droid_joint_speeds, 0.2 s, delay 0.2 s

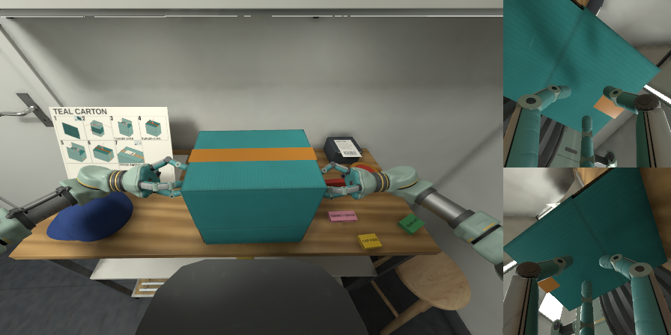R joints 40 59 -51 88 -47 81 -57, 454 -206 947, -1 100 -6, -88 -4 -46, 45, tips 0 -32 146, 26 15 146, -26 15 146. L joints 45 65 -60 97 -34 70 -56, 440 193 984, 3 -100 -1, 89 2 45, 57, tips 0 36 147, 32 -18 147, -31 -18 147. Torso joints 328. Base. Head 0 45. Camera 107 0 1366, 71 0 -71, 0 -100 0

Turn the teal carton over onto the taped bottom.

[0.00, -0.06, -0.01, 0.08, 0.00, -0.15, 0.10, 0.60, 0.000, 0.000, 0.000, 0.000, 0.000, 0.000, 0.000, 0.000, 0.000, -0.03, -0.07, -0.02, 0.00, -0.01, -0.08, 0.01, 0.60, 0.000, 0.000, 0.000, 0.000, 0.000, 0.000, 0.000, 0.000, 0.000, 0.000, 0.000, 0.000, 0.00, 0.00, 0.00]
